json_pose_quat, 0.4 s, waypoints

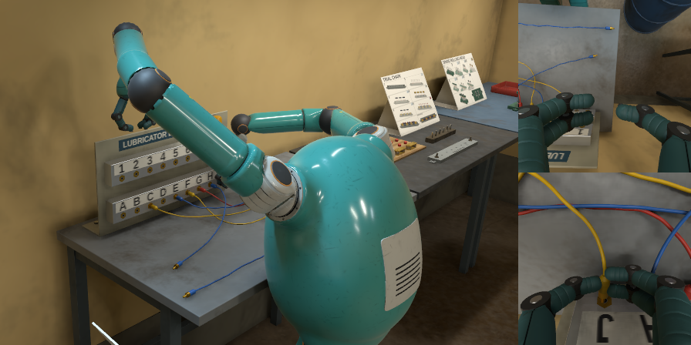R 570 -219 58, 21 2 -98, -10 99 0, 3, tips 0 -12 130, 12 8 130, -12 10 131. L 438 268 386, -13 1 -99, 1 100 1, 24, tips 0 22 129, 12 -20 130, -12 -20 130. Base. Camera -756 1201 861, 60 -72 -36, -75 -66 5
{"right": {"position": [0.570, -0.219, 0.058], "rotation": [0.107, -0.050, 0.993, 0.006], "gripper": 0.003, "thumb": [0.000, -0.012, 0.130], "index": [0.012, 0.008, 0.130], "middle": [-0.012, 0.010, 0.131]}, "left": {"position": [0.438, 0.268, 0.386], "rotation": [0.066, -0.003, -0.998, -0.004], "gripper": 0.024, "thumb": [0.000, 0.022, 0.129], "index": [0.012, -0.020, 0.130], "middle": [-0.012, -0.020, 0.130]}, "base": [0.000, 0.000, 0.000]}

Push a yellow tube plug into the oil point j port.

{"right": {"position": [0.577, -0.219, 0.060], "rotation": [0.112, -0.046, 0.993, 0.006], "gripper": 0.000, "thumb": [0.000, 0.008, 0.115], "index": [0.012, -0.008, 0.120], "middle": [-0.012, -0.008, 0.120]}, "left": {"position": [0.440, 0.268, 0.386], "rotation": [0.067, -0.003, -0.998, -0.004], "thumb": [0.000, 0.021, 0.130], "index": [0.012, -0.020, 0.131], "middle": [-0.012, -0.020, 0.131]}}
